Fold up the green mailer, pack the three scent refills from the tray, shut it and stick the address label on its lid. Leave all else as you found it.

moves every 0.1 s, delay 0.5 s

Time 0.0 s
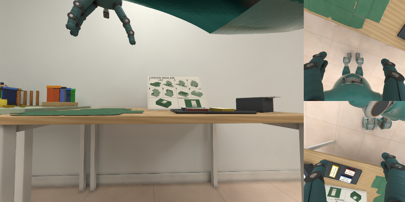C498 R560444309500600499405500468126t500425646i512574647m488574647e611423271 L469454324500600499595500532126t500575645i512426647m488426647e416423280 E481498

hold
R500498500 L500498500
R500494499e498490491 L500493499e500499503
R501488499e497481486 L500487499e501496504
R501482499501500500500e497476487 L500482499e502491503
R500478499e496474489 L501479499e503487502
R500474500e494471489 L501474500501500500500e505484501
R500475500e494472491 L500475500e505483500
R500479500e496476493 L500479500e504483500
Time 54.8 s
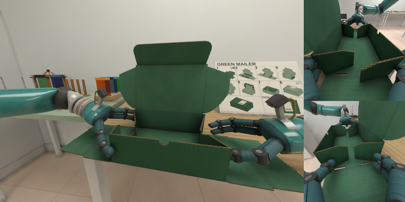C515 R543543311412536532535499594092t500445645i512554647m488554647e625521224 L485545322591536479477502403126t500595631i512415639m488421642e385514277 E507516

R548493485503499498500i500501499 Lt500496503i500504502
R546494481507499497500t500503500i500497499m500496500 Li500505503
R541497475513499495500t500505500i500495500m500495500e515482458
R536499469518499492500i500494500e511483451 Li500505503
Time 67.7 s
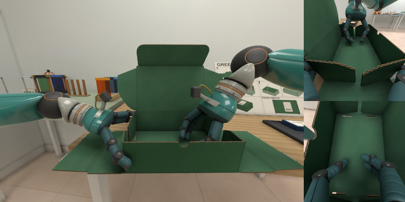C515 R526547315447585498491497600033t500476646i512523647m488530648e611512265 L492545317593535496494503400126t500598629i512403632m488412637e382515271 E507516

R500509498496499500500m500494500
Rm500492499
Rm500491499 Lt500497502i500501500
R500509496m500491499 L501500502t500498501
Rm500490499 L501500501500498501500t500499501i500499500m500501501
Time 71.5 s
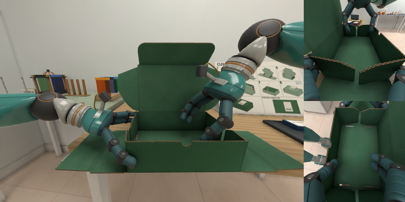C515 R529533313446584497492498600080t500451646i512548647m488548647e614506267 L493545316594535502501503400126t500594632i512409636m488417640e380514269 E507516

R529507494499506519500 L501501503500504500500i500503502
R528514494499506518500 L501501503500505500500
R527524495499506518500 L500501503500505500500
R518535496500504514500 L500501503499505500500t500495504i500504502m500509504
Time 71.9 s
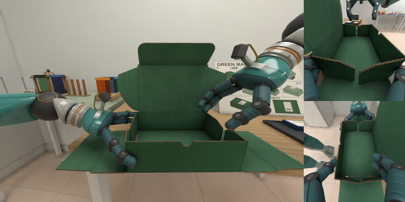C515 R540525311429570501499497600083t500450646i512549647m488549647e624507252 L492545316593536501500503400126t500594632i512412637m488416641e380514270 E507516

R507541498500503508500 L501501504500505500500
R501530499500501504500 L501501503500505500500
R500513500 L501501502500504500500
L501501502t500493504i500505503
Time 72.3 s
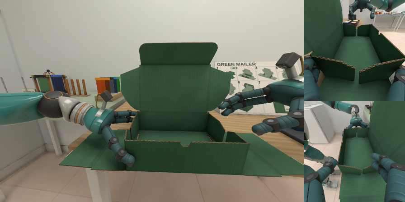C515 R553528308412547509509499600083t500450646i512549647m488549647e627514233 L493545317593536496495503400126t500594632i512413638m488417641e382515271 E507516

hold
L500501500
hold
R499500500
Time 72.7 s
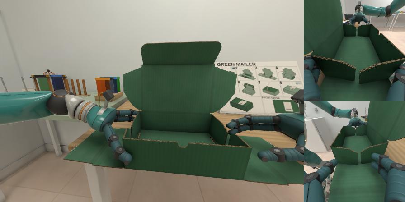C515 R558542307407534513514501599083t500450646i512549647m488549647e622525225 L493545318593536490488503401126t500595632i512414638m488418642e384516274 E507516

R494501505500501500500
R487502510
R483502510500501500500
R483502505
R487502502
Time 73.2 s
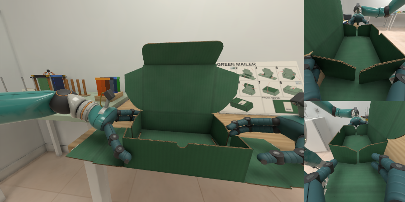C515 R558542307407534513514501599083t500450646i512549647m488549647e622525225 L493545319593536489487503401126t500595632i512415639m488418642e385516274 E507516

R492501501 L501501499499501500500
R503499499i500502500 L502501499
R515497497
R529493491503499498500
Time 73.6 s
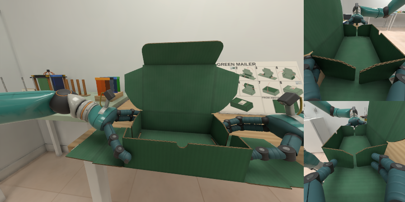C515 R554543310407534514515501599082t500450646i512549647m488549647e620526228 L493545319593536489487503401126t500595632i512415639m488418642e385516274 E507516

R539489484507498497500i500500499
R540491477513498496500i500499500 Li500506503m500508504
R537496473518498494500t500503500i500498500m500498500
R533499471521498493500i500498500m500499500
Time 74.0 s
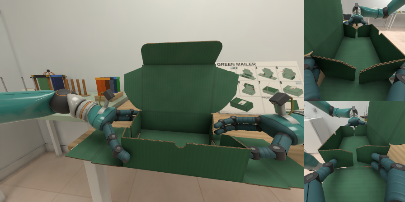C515 R551543311407534514515501599083t500449646i512549647m488549647e619527229 L493545319593536488486503401126t500595632i512415639m488418642e385516274 E507516

R531501470522499492500t500512500i500491500m500492500
R531502471522499492500t500501500i500499500m500499500
R531502471521499493500t500510499i500491500m500491499
R530505471521499493500t500496500i500501500m500501500
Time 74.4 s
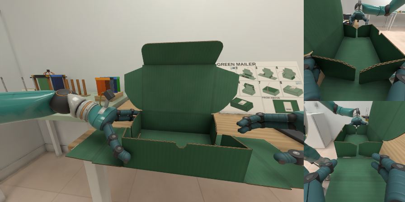C515 R566539304408536516513489599083t500449646i512550646m488549647e625522220 L493545319593536488486503401126t500595632i512415639m488418642e385516274 E507516

R529511471521499493500t500497500m500501500
R522524478517500495500
R513539487510500497500
R503547496505499498500
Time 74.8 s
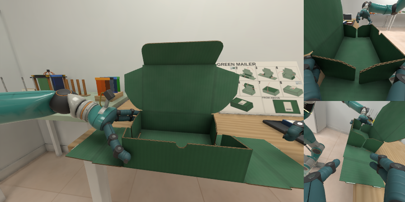C515 R581540291413541528508457590071t500457646i512545646m488545647e625520201 L493545319593536489487503401126t500595632i512415639m488418642e385516274 E507516

R494548501
R481539507
R470528511
R475515510
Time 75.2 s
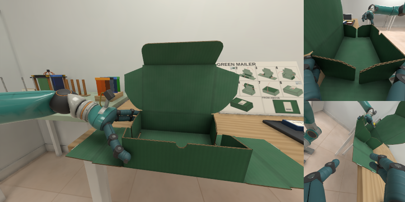C515 R593545279417540540503432573073t500454646i512545647m488545647e618523185 L493545319593536489487503401126t500595632i512415639m488418642e385516275 E507516

R490505504
hold
Lm500507503
R500500500
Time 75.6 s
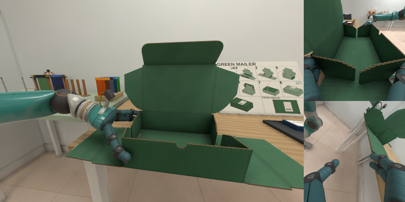C515 R590565279418539541501429570074t500454646i512545646m488545647e612531187 L493545319593536489486503401126t500595632i512415639m488418642e385516274 E507516

R499500499500501500500
R498499497t500497500i500502500m500503500
R496489497501500499500i500503500
R494476499501499498500
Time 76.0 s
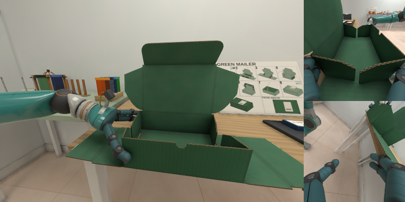C515 R584568282418540541501429571074t500454646i512545646m488545647e609534188 L493545319593536488486503401126t500595632i512415639m488418642e385516274 E507516

R493469500501498498500i500502500
R493468501501498498500i500502500
R490469503502497497500
R487470505503496497500
R484472507505495497500e510493508
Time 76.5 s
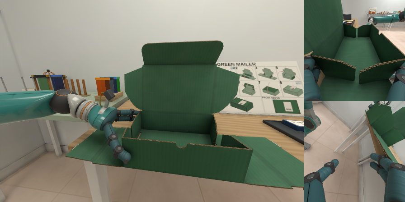C515 R583567281418540542501429570078t500452646i512546647m488547647e609533186 L493545319593536488486503401126t500595632i512415639m488418642e385516274 E507516

R481475509505495497500
R479478511506495499500i500502500
R478480514506495501500
R476483515507496503500
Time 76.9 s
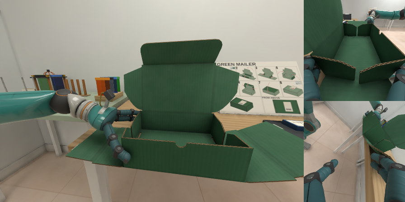C515 R579553282419543540496428569079t500451646i512548647m488548647e613529185 L493545319593536488486503401126t500595632i512415639m488418642e385516274 E507516

R476486517507496505500
R475489518506496506500
R475492519505495506500 Lm500506503
R476496518502494502500
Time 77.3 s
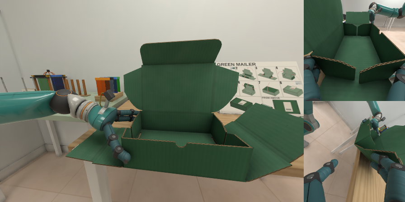C515 R572542285418543537488423562079t500451646i512548647m488548647e616528190 L493545319593536488486503401126t500595632i512415639m488418642e385516274 E507516

R477498517498493497500 Lt500495504i500505502m500505502
R481499513495492492500i500502500 Lt500498502i500502501m500502501
R485499509492493489500 Lt500500499i500499500m500499500
R488501507490495487500 Lt500502498i500498499m500498499
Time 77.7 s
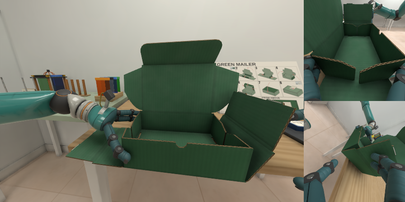C515 R561535293413534535489416554079t500451646i512548647m488548647e615532199 L493545319593536488486503401126t500595632i512415639m488418642e385516274 E507516

R489503506490496486500i500501500 Lt500503497i500497498m500498498
R489505505490497485500i500499500
R489506504489499485500t500502500i500498500m500497500
R490505506492498482500m500497500
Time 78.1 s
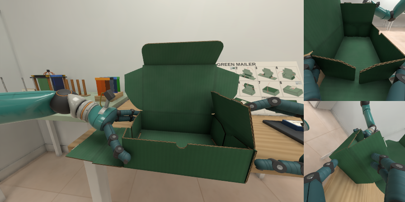C515 R551533299410537525481418553080t500451646i512549647m488548647e616533214 L493545319593536488486503401126t500595631i512415639m488417641e385516274 E507516

R492504508497496479500t500511499i500492500m500491500
R494503507499497479500t500506500i500496500m500495500 Li500502501
R497504504500500481500t500503500
R498504502500501483500t500499500
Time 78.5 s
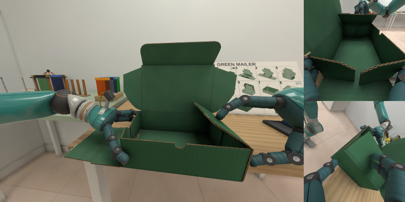C515 R546534302418556513463432563081t500451646i512550647m488548646e621525229 L493546319593536488486503401126t500598628i512410636m488414639e385516274 E507516

R499504501500501484500t500499500m500498501 Lt500498502i500503502
R499504502501500484500 Lm500501501
R499504502502499485500 Lt500499501i500500501m500499500
R500504502502498486500 Lt500496503i500502502m500503502
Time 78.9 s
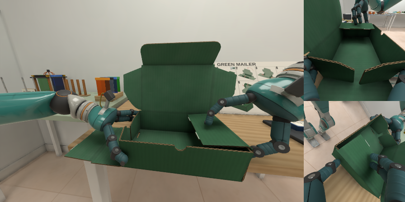C515 R543536304437577506444449565069t500458645i512544647m488545646e621517244 L493546319593536488486503401126t500600627i512410635m488413638e385517274 E507516

R500504501501498486500 Lt500493505i500505503m500507503
R500503501499497488500 Lt500492506i500508505m500509504
R500503502497496489500e490490520 Li500508504m500507503
R500504502496496490500e493484519 Lt500494504i500507504m500506503
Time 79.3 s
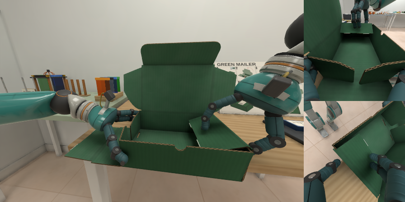C515 R542538305458590507434464565070t500458645i512544647m488545646e620512254 L493546319593536488486503401126t500600627i512410636m488413638e385517274 E507516

R500504502496496492500t500504500i500495500m500493500e495482517 Lm500505503
R502504501496497493500t500505500e496484514
R502505501496498493500t500505500i500495500m500493500e495488512 Lm500505503
R502504502497497493500t500505500i500496500m500492500e494490511 Li500505503m500506503
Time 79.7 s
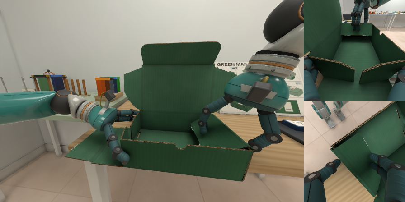C515 R543539306476597508425476562070t500458645i512544647m488545647e616508263 L493545319593536488486503401126t500597630i512411637m488416640e385516274 E507516

R502503502497496494500t500505500i500496500m500492500e494491510
R502504502497494494500t500505500i500495500m500492500e494488510
R501504502497491494500t500505499i500495499m500493499e494484511
R501503503497489494500t500504499i500495499m500493499e494483511
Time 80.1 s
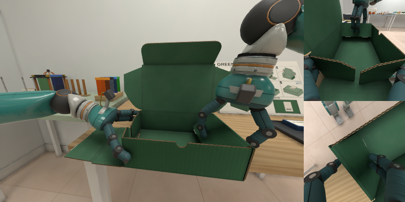C515 R543540307489599502420490559064t500460645i512541647m488542647e613501270 L493545319593536488486502401126t500595631i512413638m488417641e385516275 E507516

R501503503498488495500t500504499i500495500m500493500e494483511
R500503503498487495500t500503500i500496500
R500503502498487495500t500503500i500497500m500494500
R499503502498484496500t500503500i500497500m500494500e492489508
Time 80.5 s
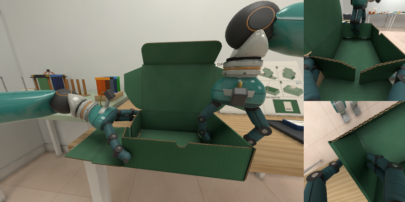C515 R544542307498600498416500554054t500466646i512537647m488537646e611496275 L493545319593536488486503401126t500595631i512413638m488417641e385516275 E507516

R500503501498482497500t500503500i500497500e494484507
R500501500498487498500t500503500i500497500m500495500
R500501499499495499500t500503500i500497500m500495500
Rt500503500i500497500m500495500
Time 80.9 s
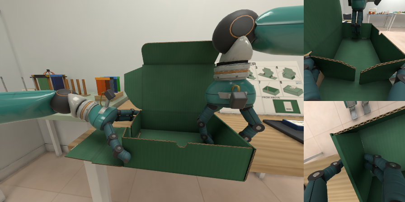C515 R545543308507600495408509538043t500471645i512531646m488531646e608489279 L493545319593536488486502401126t500595631i512413638m488417641e385516275 E507516

Rt500503500i500496500m500495500
Rt500503499m500495499
Rt500503499i500496499m500495499
Rm500495499
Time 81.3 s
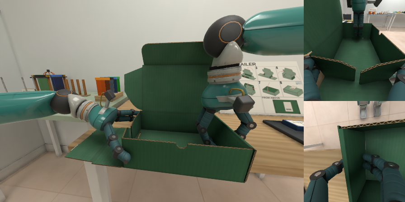C515 R544544309514599495402514516036t500474645i512528646m488527646e605485282 L493545319593536488486503401126t500595631i512414638m488418641e385516275 E507516

Rt500502500
Rm500495499
Ri500498500
Rt500501500i500497500
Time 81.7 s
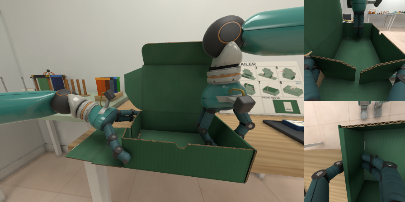C515 R544544309514599495402514515030t500478644i512525646m488525646e605485282 L493545319593536488486503401126t500595631i512414638m488418641e385516275 E507516

R499500501t500502500m500495499
R498500501t500503500i500496500m500494499
R498500500t500504499m500494499
R498500500t500507498i500496499m500494499
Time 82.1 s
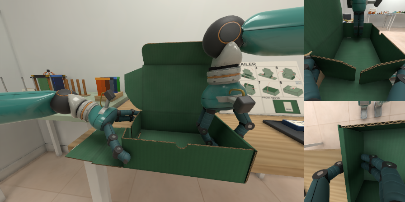C515 R544544309514599495402514515026t500480644i512523645m488523646e605485282 L493545319593536488486503401126t500595631i512414638m488418641e385516275 E507516

Rt500508498i500495499m500494499
Rt500509497m500494499
Rt500510497i500495499m500493499
Rt500511496i500495499m500493498
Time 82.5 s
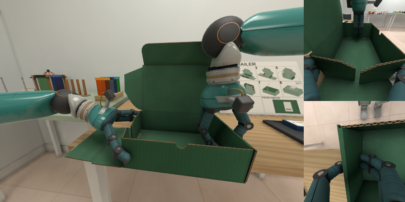C515 R544544309514599495402515515024t500480644i512521646m488521646e605486282 L493545319593536488486503401126t500595631i512414638m488418641e385516275 E507516

Rt500512496i500495499m500493498
Rt500513496i500495499m500493498
Rt500513495i500495499m500493498
Rt500514495i500494499m500493498
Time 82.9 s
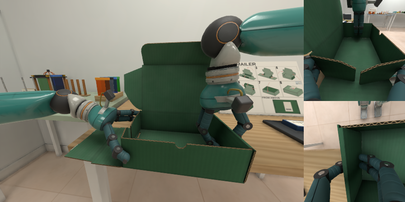C515 R544544309514599495402515515020t500481644i512518645m488518646e605486283 L493545319593536488486503401126t500596630i512414638m488418641e385516274 E507516

R498500500500500502500t500515494i500494498m500493498
R500499500501500504500t500516494i500494498m500493498
R501499500501500506500t500516493i500494498m500493498
R501499500501500506500t500516493i500494498m500492498
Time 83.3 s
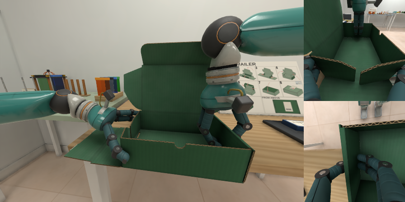C515 R544544309514599495402515515013t500484644i512514645m488514645e605486283 L492545319593536488486503401126t500596630i512414638m488418641e385516274 E507516

R501499500501500506500i500492498m500490497
R501498500501500506500t500516492i500491497m500489496
R502498500501500506500t500517492i500489496m500487495
R502498500501500505500t500518491i500488495
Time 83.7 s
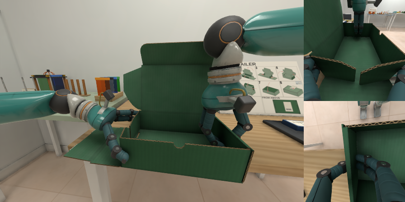C515 R545544309512599495402513515005t500488643i512510644m488510645e606486281 L492545319593536488486503401126t500596630i512414638m488418641e385516274 E507516

R502499500500500503500t500519491m500486494
R501500500t500519490i500487494m500485493
hold
Rt500520489i500485494m500483493
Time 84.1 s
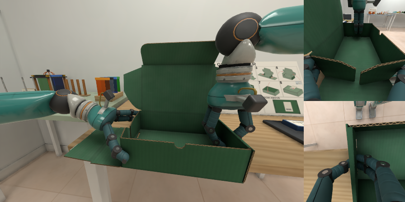C515 R545544309504600496401504515004t500489643i512511645m488511646e611486278 L492545319593536488486503401126t500596630i512414638m488418641e385516274 E507516

hold
Rt500521488i500484493m500482492
Rt500522487i500483492m500481491
R500502500 Lt500496503m500506503
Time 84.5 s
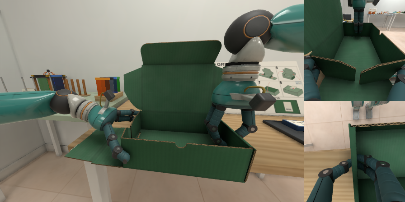C515 R546543309499600497401499515004t500491643i512511645m488511646e613486275 L493545319593536488486503401126t500596630i512414638m488418641e385516274 E507516

R500505500
R500507500
R500508500500500501500
R500510500
R500511500
hold
R500511500
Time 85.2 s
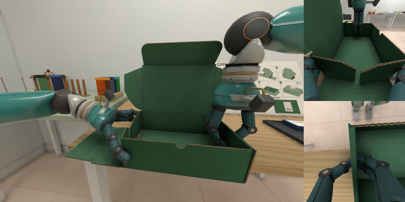C515 R546544309499600497401499515003t500491643i512511645m488511646e613486275 L493545319593536488486503401126t500596630i512414638m488418641e385516274 E507516

hold
hold
hold
L500500501t500497502i500502501m500504502
L497500501t500499500i500501500m500501500
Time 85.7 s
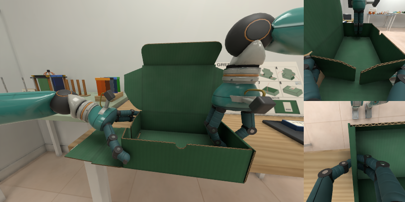C515 R546544309497600498401498515003t500490643i512510645m488510645e614486275 L493545319593536488486503401126t500596630i512414638m488418641e385516275 E507516

L489501499501500502500t500501499i500499499m500499499
L479501498501500503500t500502499i500498499m500499500
L471498494t500499502i500501501m500503502e481486487
L468492491498501499500t500494504i500505503m500507503
L470478493494506497500t500493505i500507504m500507504
L475463497492510496500t500499502i500500501m500500501
L489455498493510497500t500494506i500506505m500500501
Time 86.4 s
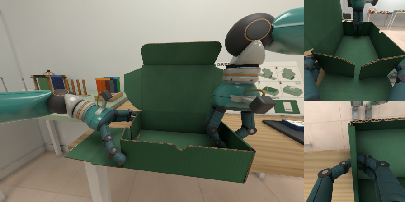C515 R546544309497600498401498515003t500490643i512510645m488510645e614486275 L489546318592538489486503401126t500596630i512414638m488417640e384516274 E507516

R500512500 L507456497495507498500t500491507i500507505m500502502
L528469496t500487509i500504503m500504503e508493518
L545484495499501499500i500502501m500501500e516502522
L552494495t500496502i500505502m500505502e522509524
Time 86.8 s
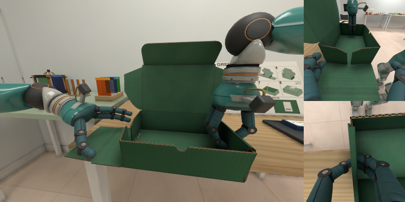C515 R546544309497600498401498515003t500490643i512510645m488510645e614486275 L476538315592535481481498402126t500591634i512418641m488422644e376509269 E507516

L553499495t500498501i500503502m500501501e526511524
L554502495i500501501m500501501e529511524
L554502494t500494503i500504502m500505502e531509525
L553502494t500497502i500501500m500500499e533508524
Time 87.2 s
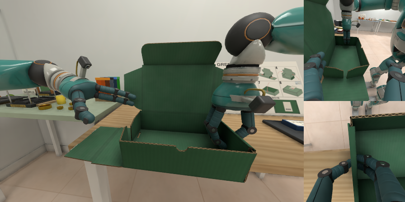C515 R546544309497600498401498515003t500490643i512510644m488510645e614486275 L482523313591531472473493404126t500582642i512422644m488423645e377504274 E507516

L553502495m500499499e536506523
L553503496e538505522
L552506495e540505520
L548514495i500499500e538508514
